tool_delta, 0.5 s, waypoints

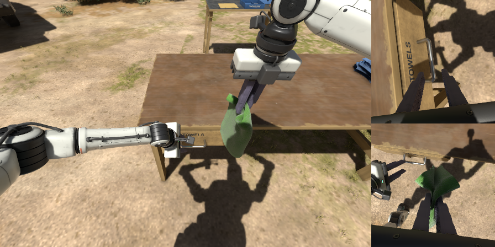R 166 313 335, -3 100 8, 100 3 0, 11. L -7 603 398, 29 86 42, 0 44 -90, 39. Base. Head 0 49. Camera 1366, 0 75 66, 100 0 0

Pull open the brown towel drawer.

R500500500500500501495 L502500516500500500495 B500500500
